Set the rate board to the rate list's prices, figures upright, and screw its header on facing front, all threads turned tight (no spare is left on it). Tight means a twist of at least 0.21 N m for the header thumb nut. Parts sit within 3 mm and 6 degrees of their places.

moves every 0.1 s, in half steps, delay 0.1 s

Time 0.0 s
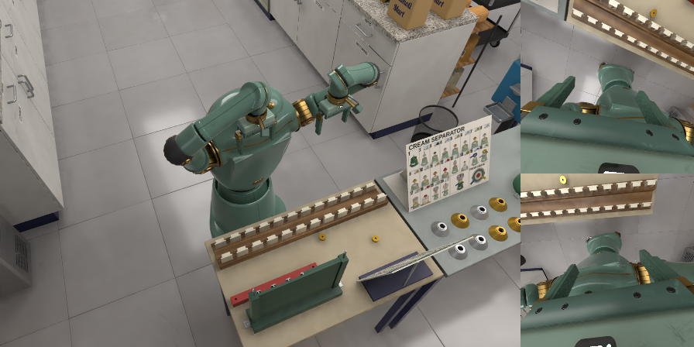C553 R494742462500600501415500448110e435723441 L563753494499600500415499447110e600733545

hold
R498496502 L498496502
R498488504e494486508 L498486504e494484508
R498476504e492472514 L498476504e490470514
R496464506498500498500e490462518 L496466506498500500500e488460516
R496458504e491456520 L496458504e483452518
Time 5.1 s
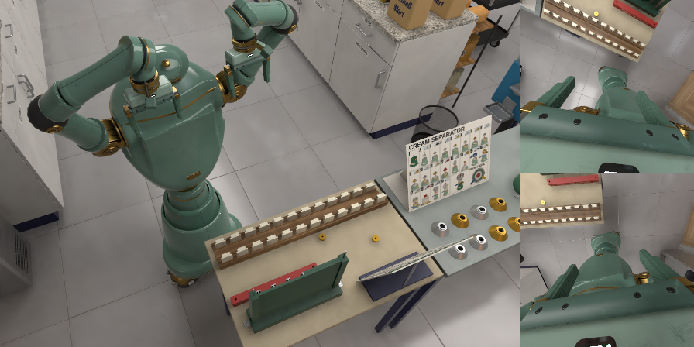C553 R429686430503600497415501447110e366667424 L490691474508599487416500445110e517672537

hold
hold
hold
hold
hold
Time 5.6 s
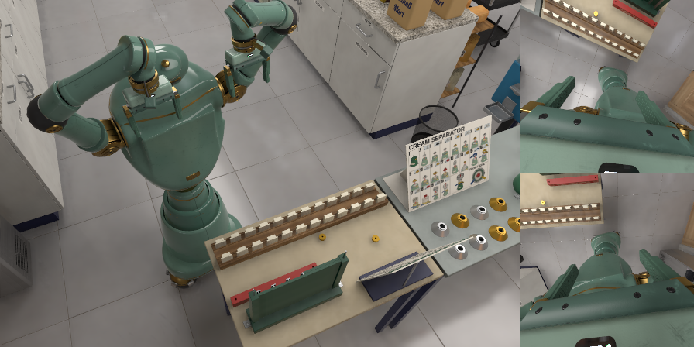C553 R429686430503600497415501447110e366667423 L490691474508599487416499445110e517672537

hold
hold
L498500498
L496504494500500502500
L496510488498502504500
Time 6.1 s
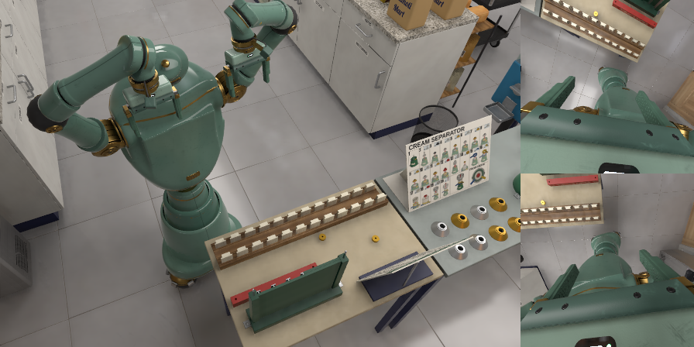C553 R430686430503600497415501447110e366667423 L490691474508599487416499445110e517672537

L493514480498502506500
L489518474498502510500
L483524468496502514500e517514476
L475528463496502518500e521518473
L469532461497502524500e525524467
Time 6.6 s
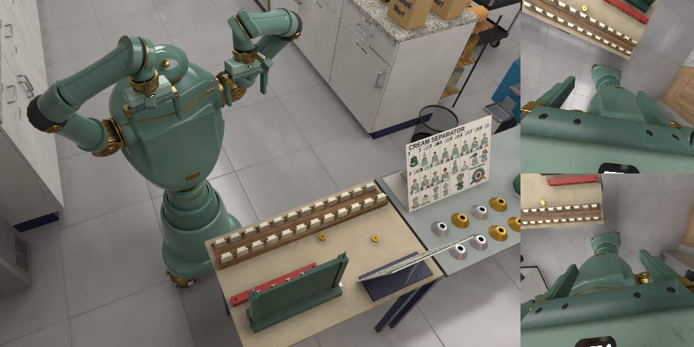C553 R430686430503600497415501447110e366667423 L487697466498599485416490447110e521674532

L461534457495500530500
L453534455495496536500
L441532456497494544500
L433526460501492550500
L425518462506486560500
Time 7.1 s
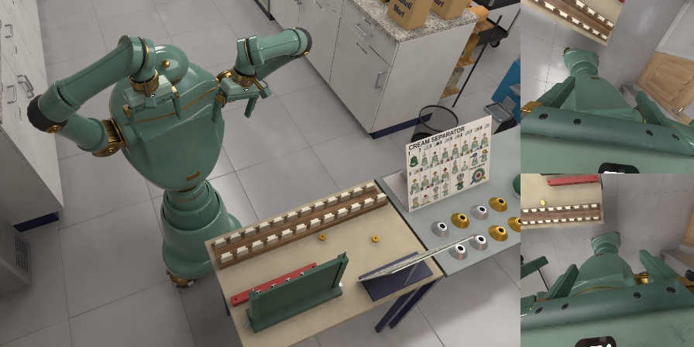C553 R430686430503600497415501447110e366667423 L476705455471594482423466446110e528683521

L423506466510482568500e539566459
L423492470516478574500e539576459
L429476472524474581500e535580465
L439460474534472587500e533588471
L457444471543470593500e529594475
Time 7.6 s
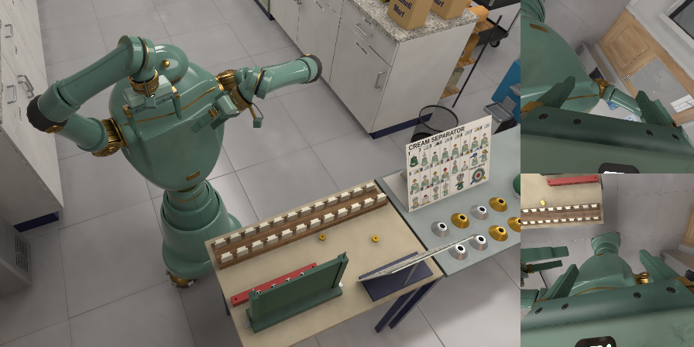C553 R430686430503600497415501447110e366667423 L454704445419555481475438426110e538700510

L481434467553470597500e525596481
L509430460561470598500e522602489
L537434451569472602500e516608494
L564446444573476606500e512606506
L590464435577480606500e506604512
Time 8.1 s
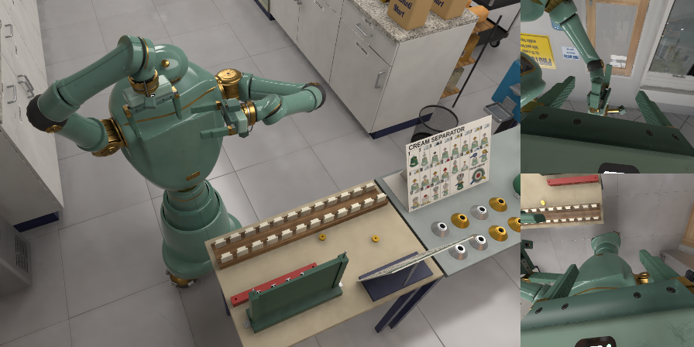C553 R430686430503600497415501447110e366667423 L456687434408484465536496407110e544726506

L614488429581482610500e500606518
L626518431577484608500
L638550434577484610500
L640580442575484608500
L635608452571484606500e483582542
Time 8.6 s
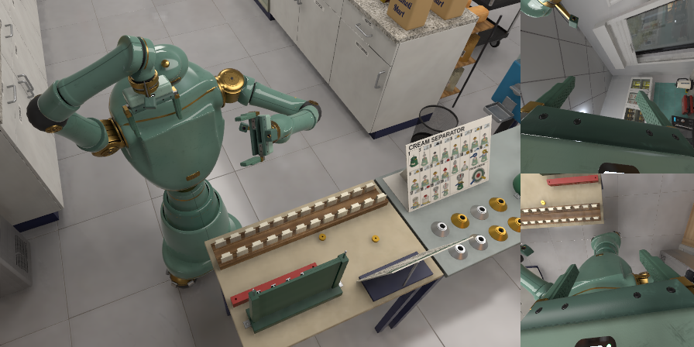C553 R430686430503600497415501447110e366667423 L490692416457451425503583444110e544752512

L625636465569482602500e479574547
L611658479565478598500e475570547
L594672497561476592500e473564547
L576672516556474586500e473556547
L563672532554472579500e473548547
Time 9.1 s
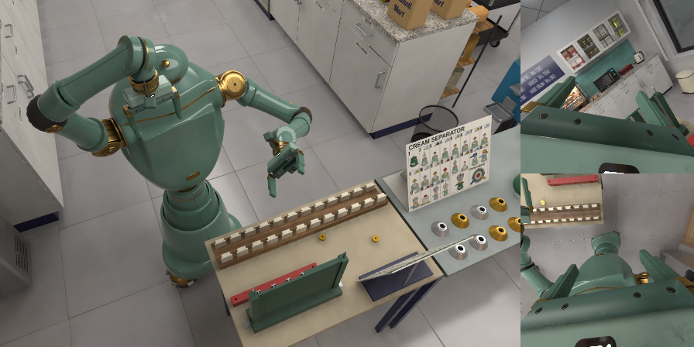C553 R430686430503600497415501447110e366667423 L520733412506488401429570487110e538771525

L549666545550470571500e473540547
L536652555546468563500e473532545
L526638563542468555500e475526543
L516622568539470547500e477522541
L510606568535474539500e479518535
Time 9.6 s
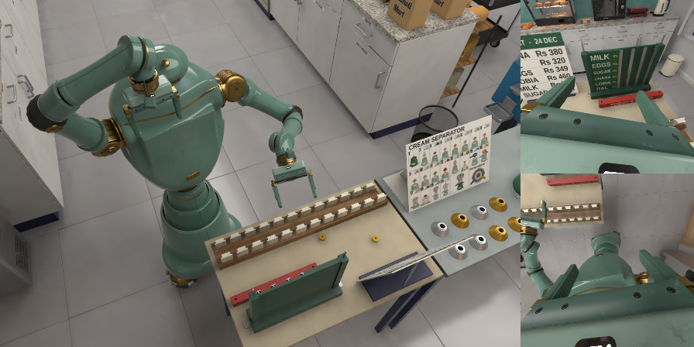C553 R430686430503600497415501447110e366667423 L531775427526539411404522482110e531782538

L506590564531476533500e483514530
L502574560527478525500e485510526
L499560552523480519500e487506522
L499546542518484515500e490504516
L499532532514490512500e494504510
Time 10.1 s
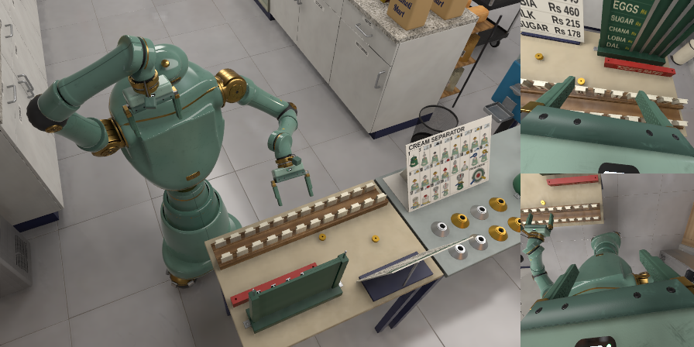C553 R430686430503600497415501447110e366667423 L531796443528565430406502465110e525785547

L499518520508494508500
hold
L498502502
hold
hold
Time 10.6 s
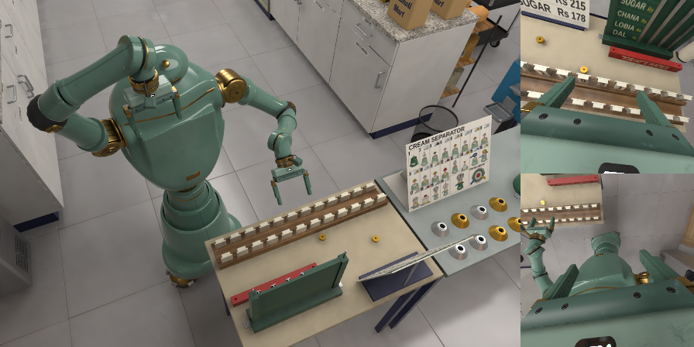C553 R430686430503600497415501447110e366667424 L531799447528570434408500461110e524786549

hold
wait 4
R492500490500506500500e488494510 L504510490502500500460
R483500478500512500500e476490517 L509528476502500500460
R471498463500518500500e468494513 L519550457500500498460
R461498449500526500500e462500509 L524570443500498498466
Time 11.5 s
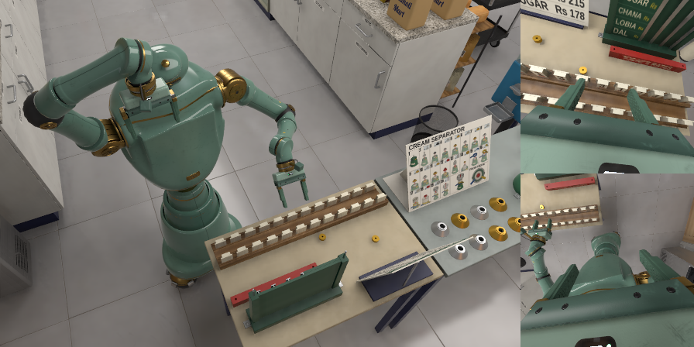C553 R427686426503600497412501452110e363666425 L533804443528571435408500461068e524787547

R454498443500530498500e460502509 L521572451
R450498443500530500500e460502509 L515566466
R449498449498530500500e462506501 L508544484
R449500455498528500500e466512493 L502526496500500500500
R461502467500522500500e474512491 L498512500
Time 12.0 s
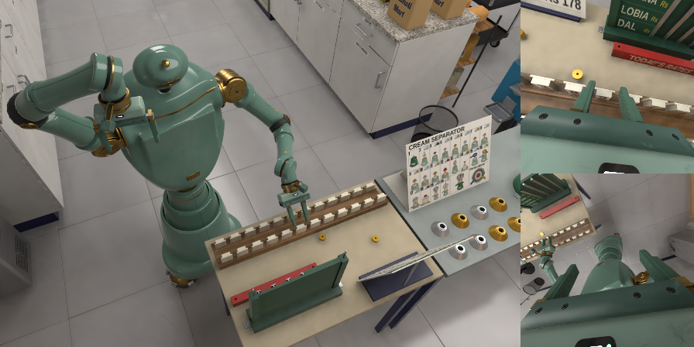C553 R415686412503600496402502478110e352666427 L537820434529571435408501460043e518794539

R473500477500516500500e484508492
R488500490
hold
L502500502
hold
